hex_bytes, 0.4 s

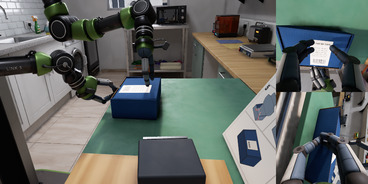R -108 305 734, 78 41 47, 35 -91 21, 0, tips 0 -6 144, 12 3 146, -12 3 146. L 26 238 689, 7 100 -2, -15 -1 -99, 40, tips 0 29 146, 12 -28 146, -12 -28 146. Base. Camera 351, -2 38 92, 100 5 0

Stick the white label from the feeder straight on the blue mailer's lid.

800800800800800800FFF8008008008008008008008008007E67FC8FC7FC7FD82DAF0800800800800800800800800800800800800
